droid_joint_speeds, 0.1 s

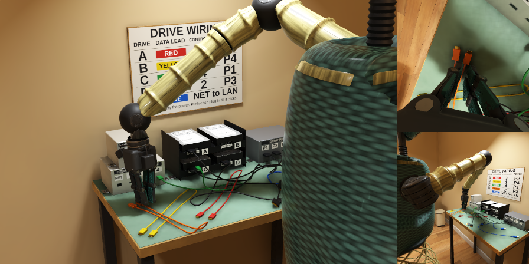R joints 115 -2 51 93 -54 -55 63, 659 190 35, -10 -1 -99, 15 -99 0, 13. Torso joints 597. Base. Camera -493 692 619, 82 -49 -30, -52 -85 -3

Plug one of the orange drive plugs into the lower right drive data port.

[-0.06, 0.04, 0.04, -0.02, 0.09, -0.05, -0.08, 0.88, -0.001, 0.000, 0.000, 0.00]
